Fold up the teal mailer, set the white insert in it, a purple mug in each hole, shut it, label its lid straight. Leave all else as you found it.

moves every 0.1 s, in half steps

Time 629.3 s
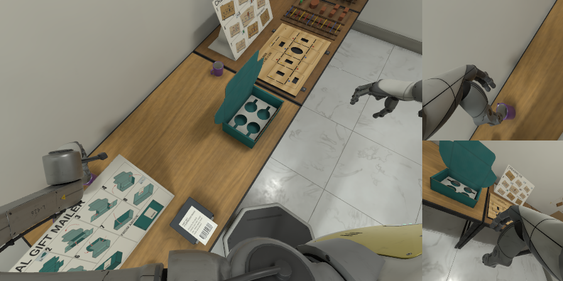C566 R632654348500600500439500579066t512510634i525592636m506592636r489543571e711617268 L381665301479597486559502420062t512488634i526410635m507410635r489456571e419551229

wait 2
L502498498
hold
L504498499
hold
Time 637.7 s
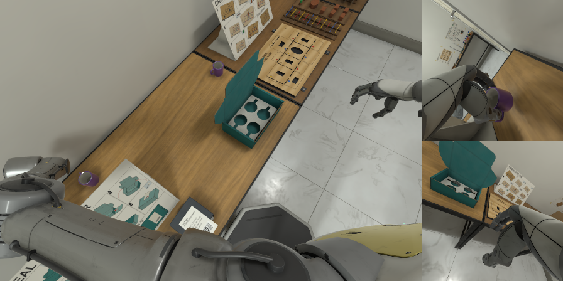C566 R632654348500600500439500579066t512510634i525592636m506592636r489543571e711616267 L352680258524595478566500575048t513481634i526417635m506417635r489453560e422582253

L529408528500512500500t501471493e482392474
Re497502504 L550426550500520498500t501471493e491410480
L564456569500526498500t501471493
L571482578500530498500t501471493
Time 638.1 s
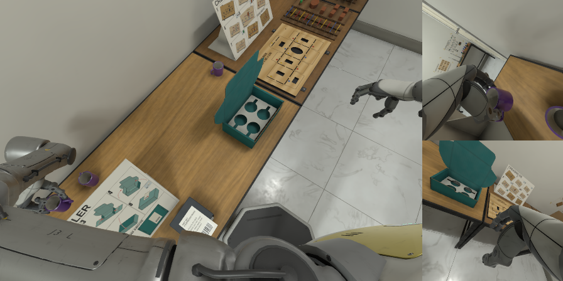C566 R633654348500600500439500579066t512510634i525592636m506592636r489543571e711617267 L363667270520595475578500563047t513481634i526417635m506417635r489453560e420562248

L574496583500530498500t501471493
L576500583500530498500t501471493
L576500581500532500500t501471493
L576500581500532500500t501471493e508500532
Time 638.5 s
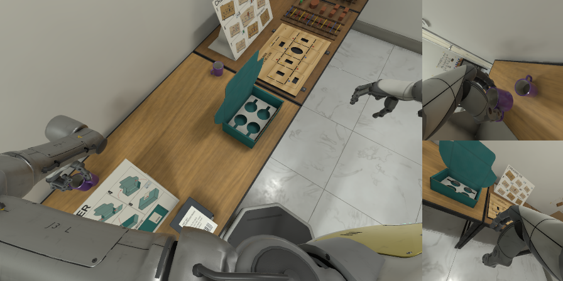C566 R632654348500600500439500579066t512510634i525592636m506592636r489543571e711617267 L379668288513595470591501542047t513481634i526417635m506417635r489453560e421559251

L576500581500532498500t501471493e511498539
L576500581500530498500t501471493
L576500581500530498500t501471493
L575500579502532498500t500471493
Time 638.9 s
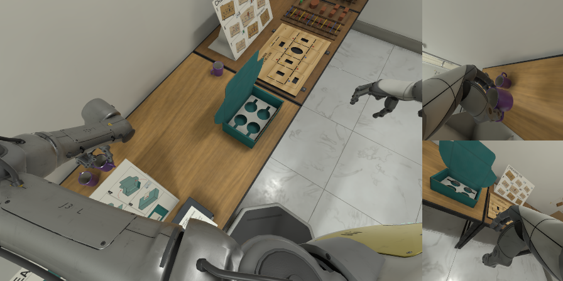C566 R632654348500600500439500579066t512510634i525592636m506592636r489543571e711617267 L395668307506594468598500519047t513481634i526417635m506417635r489453560e423560260

L574500581502532500500t500471493
L577500579500532500500t500471493e521512553
L579500578500532500500t500471493e523510553
L582498574500532498500t500471493e523508551
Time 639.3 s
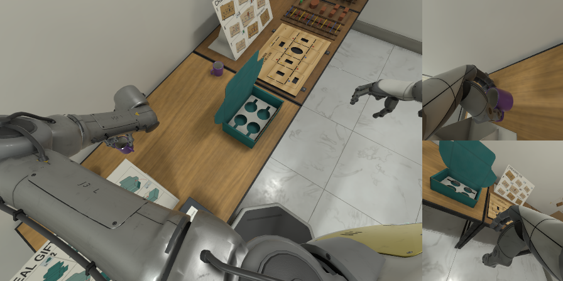C566 R632654348500600500439500579066t512510634i525592636m506592636r489543571e711617267 L411669325498594467600500495047t513481634i526417635m506417635r489453560e427562271

L589500559500534498500t500471493e521508542
L598500543502536500500t500471493e517506538
L604500519502536500500t500471493e513506527
L609498502500536498500t500471493e510506522
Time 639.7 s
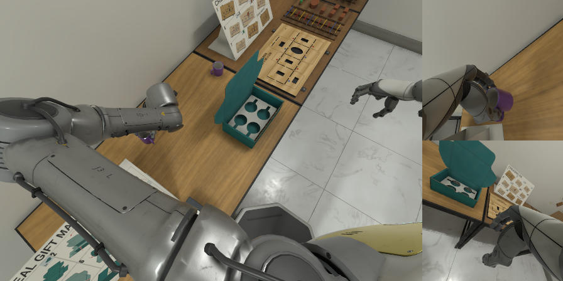C566 R633654348500600500439500579066t512510634i525592636m506592636r489543571e711617267 L432669333489595469595500468047t513481634i526417635m506417635r489453560e431563278

L609500484500534498500t500471493e509506518
L609502473500532498500t500471493e511510518
L606502469500530500500t500471493e514516523
L606502467498530500500t499471493e518520526
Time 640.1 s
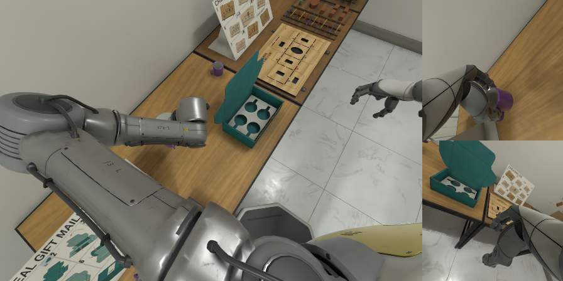C566 R633654348500600500439500579066t512510634i525592636m506592636r489543571e711617267 L456670328481595473584501445047t513481634i526417635m506417635r489453560e433565282

L606500467498532498500t499471493i499516497e523522531
L606502465500532498500t499471493e530524538
L606504465500530500500t499471493e531530540
L605500469498530500500t499471493e539534544
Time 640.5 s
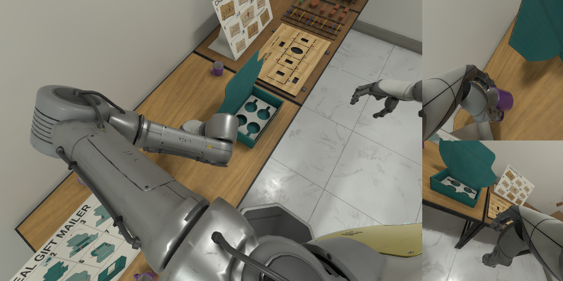C566 R633654348500600500439500579066t512510634i525592636m506592636r489543571e711617267 L479670322476595478568501427047t513481634i526417635m506417635r489453560e439571290

L605500469498532500500t499471493e544534547
L605500469498532498500t499471493e556534551
L606500479498534498500t499471493e561528554
L602498497500536500500t499471493e565522555
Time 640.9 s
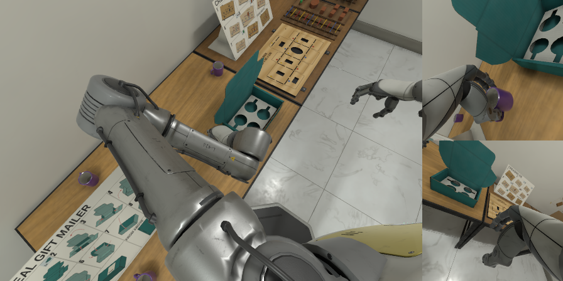C566 R633654348500600500439500579066t512510634i525592636m506592636r489543571e711617267 L502670318471594485547500412047t513481634i526417635m506417635r489453560e450578301

L591494525500536500500t499471493e564510549
L576490553498536498500t499471493e552484540
L557488576498534498500t499471493m500513496e537468531
L544486592500532498500t499471493e528464524
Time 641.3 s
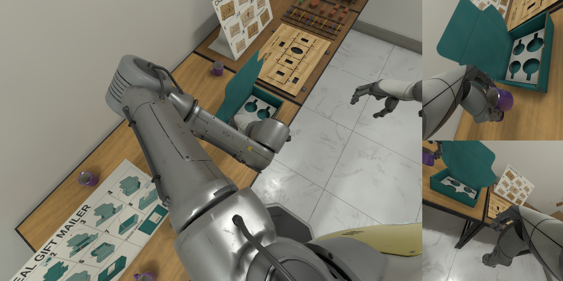C566 R633654348500600500439500579066t512510634i525592636m506592636r489543571e711617267 L518669331468594492522499402047t513481634i526417635m507417635r489453560e462577310

L539484597502532498500t499471493e521464518
L537484598502532498500t499471493e521468516
L535492596500530498500t499471493e523472517
L530502589500528498500t499471493e524486515
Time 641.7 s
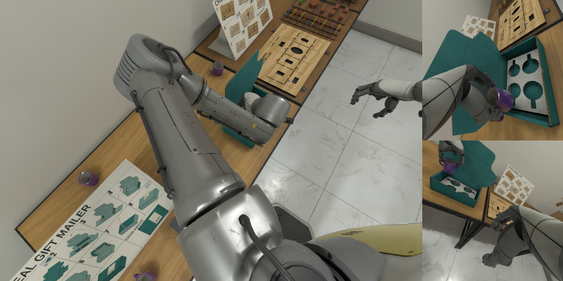C566 R633654348500600500439500579066t512510634i525592636m506592636r489543571e711617267 L526667353466594499499499400047t513481634i526417635m507417635r489453560e469570315

L520526569503522496500t499471493e517514507
L506546546503514496500t499471493e512534502
L496554524t499471493e510540500
L490550508t499471493
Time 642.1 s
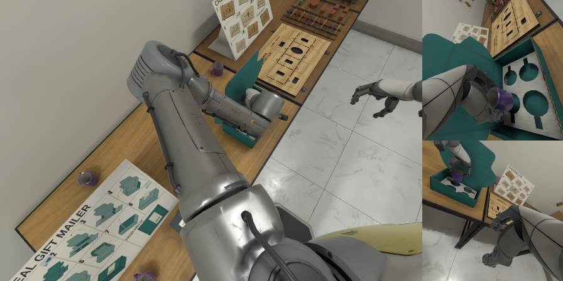C566 R633654348500600500439500579066t512510634i525592636m506592636r489543571e711617267 L528677362467594503490499401047t513481634i526417635m507417635r489453560e473575317

L493528503t499471493
Lt499471493
Lt499471493
L496498497t499471493
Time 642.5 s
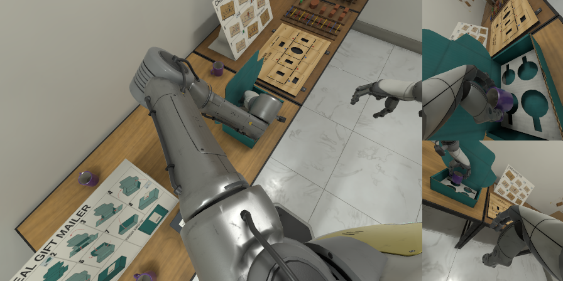C566 R633654348500600500439500579066t512510634i525592636m506592636r489543571e711617267 L528680362468595503490500400047t513481634i526417635m507417635r489453560e473578316

Lt499471493
Lt499471493
L496498497t499471493
L494498499t499471493
Lt499471493
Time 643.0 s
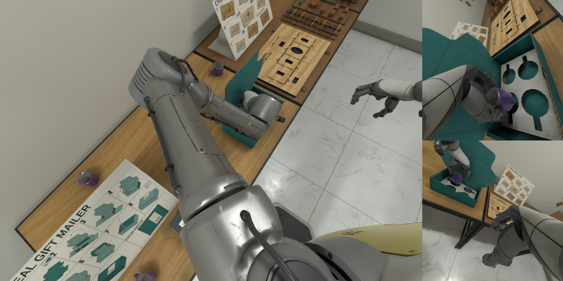C566 R633654348500600500439500579066t512510634i525592636m506592636r489543571e711617267 L527680362468595503490500400047t513481634i526417635m507417635r489453560e472578316

Lt499471493
Lt499471493
Lt499471493
L496502497500502500500t499471493
L493514497500506498500t499471493
L491522496501508496500t499471493
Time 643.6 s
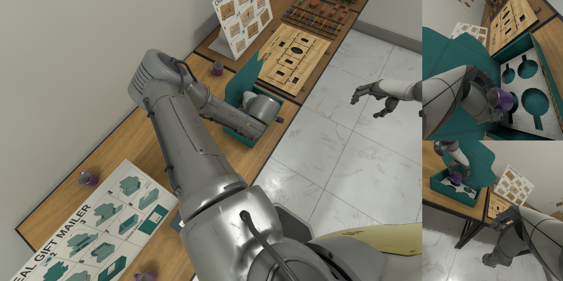C566 R633654348500600500439500579066t512510634i525592636m506592636r489543571e711617267 L527681362468595504488500401047t513481634i526417635m507417635r489453560e471579315

L494524499t499471493
L498524500500502498500t499471493
L498524498t499471493
L500522498t499471493e506516499
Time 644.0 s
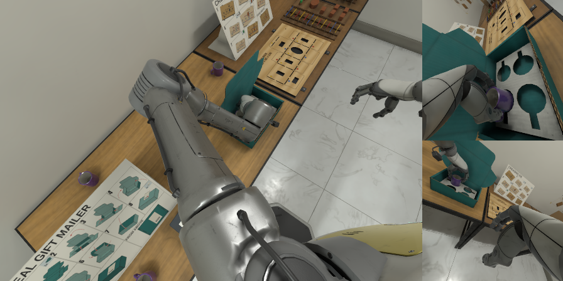C566 R633654348500600500439500579066t512510634i525592636m506592636r489543571e711617267 L526687362469595504486500401047t513481634i526417635m507417635r489453560e471584314

L498522498t499471493e512516502
L498520498t499471493
Lt499471493
L498500498t499471493
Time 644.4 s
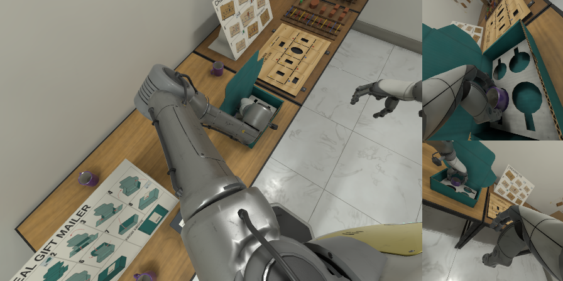C566 R633654348500600500439500579066t512510634i525592636m506592636r489543571e711617267 L526692362470595504486500401047t513481634i526417635m507417635r489453560e472586314

Lt499471493
Lt499471493
Lt499482497i498510499m500508498
Lt500497500i500502500m500501500
Lt500501500i500499500m500499500
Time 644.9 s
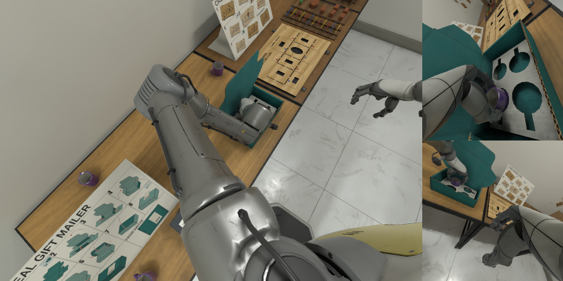C566 R633654348500600500439500579066t512510634i525592636m506592636r489543571e711617267 L526691362470595504486500401050t513483634i526417636m507416635r489453560e472586314

hold
Lt500500499i500499500m500499500
Li500499500
Lt499503500i500496500m500496500
Lt499506501i500495500m500495500r500502504
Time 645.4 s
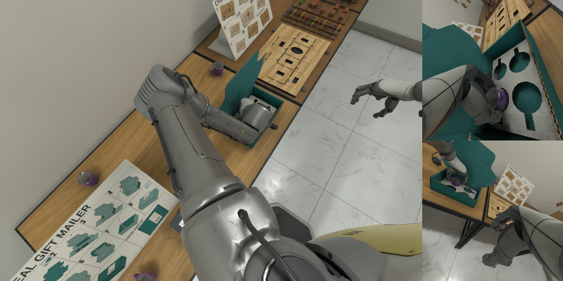C566 R633654348500600500439500579066t512510634i525592636m506592636r489543571e711617267 L526691362470595504486500401054t513484633i526414636m507414635r489453560e472586314

Lt499504501i499497500r500501505
Lt500501500m500499500r500501506
Lr500501506
hold
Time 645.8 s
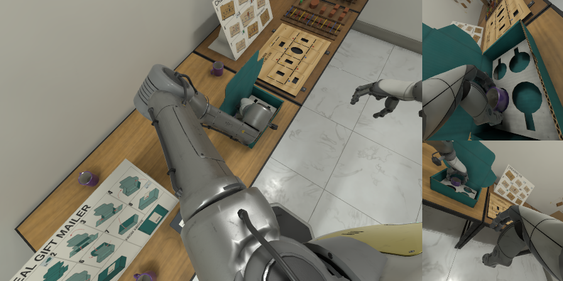C566 R633654348500600500439500579066t512510634i525592636m506592636r489543571e711617267 L526691362470595504486500401061t512488634i526411636m507411635r489455568e472586314

Lr500502503
Lr500501502
L498490498
L498470498
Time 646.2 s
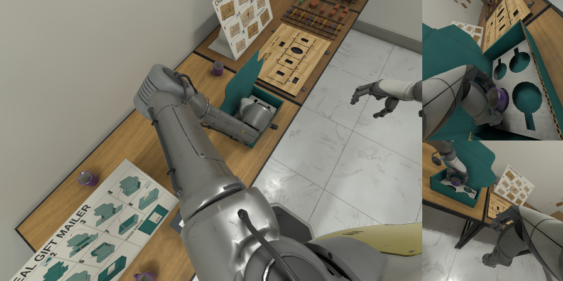C566 R633654348500600500439500579066t512510634i525592636m506592636r489543571e711617267 L526691362470595504486500401061t512488634i526411636m507411635r489457571e472586314

L499448496
L496430491500498500500e485446503
L488426475500492500500e482444501
L476446445498484498500e468464488
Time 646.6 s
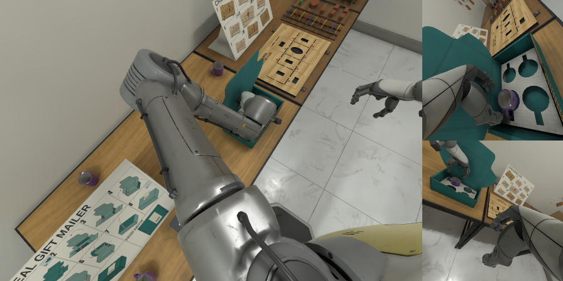C566 R633654348500600500439500579066t512510634i525592636m506592636r489543571e711617267 L525677360470595504488501401061t512488634i526411636m507411635r489456571e468576314

L464472418496478497500e465486481
L459490405496474497500
L459500401496472499500
L458502401496472499500e466520473
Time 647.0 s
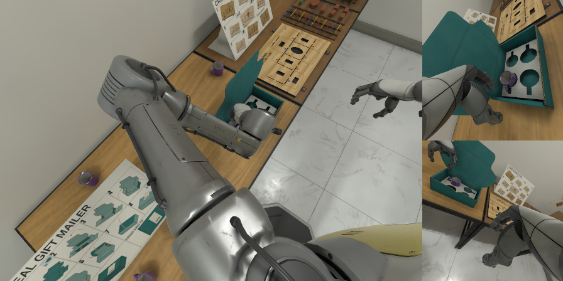C566 R633654348500600500439500579066t512510634i525592636m506592636r489543571e711617267 L518674340472596497506499400061t512488634i526411636m507411635r489456571e459576308

L455502402496472497500e465520469
L446504409496470497500e458520462
L430504426496468497500e452510454
L412504461496466497500e444490449
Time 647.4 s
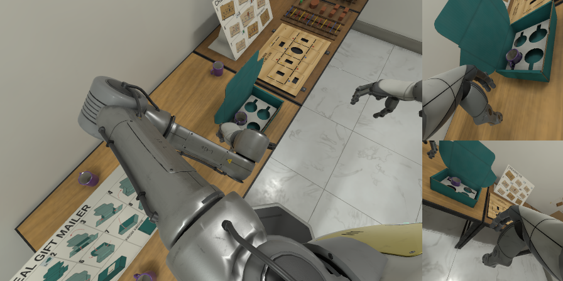C566 R633654348500600500439500579066t512510634i525592636m506592636r489543571e711617267 L506674322477597490528497404061t512488634i526411636m507411635r489456571e449579299

L399502495498466498500e443474447
L397500519498468498500e449468448
L398498534498470498500e458466453
L399500538498472498500e468464464
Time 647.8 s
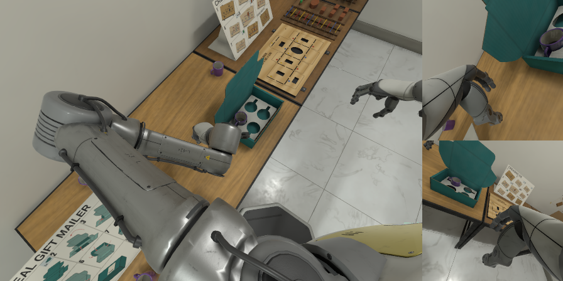C566 R633654348500600500439500579066t512510634i525592636m506592636r489543571e711617267 L484675324482597483551495414061t512488634i526411636m507411635r489456571e437573288

L401498541501474496500e472468464
L401496541501474496500e477472469
L399498538500474498500e484480477
L401498539502474498500e489484484
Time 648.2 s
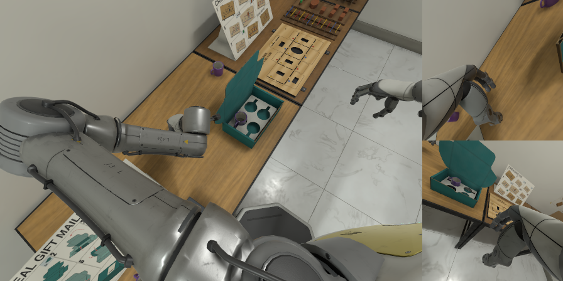C566 R633654348500600500439500579066t512510634i525592636m506592636r489543571e711617267 L462675333489597480567492426061t512488634i526411636m507411635r489456571e432566280

L401498539503472496500
L400498536503472496500
L398496532502472498500
L397496519502472498500e495494493
